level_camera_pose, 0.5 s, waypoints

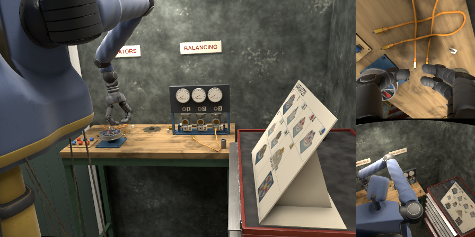R -344 518 1618, 13 98 -13, 73 0 68, 23, tips 0 -23 159, 15 22 160, -15 22 160. Base. Camera 579, -2 30 95, 100 7 0
R414630655513598487573500568023t500500500i500500500m500500500 B500500500

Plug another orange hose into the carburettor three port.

R411644654511599488571500571023t500499500m500501500
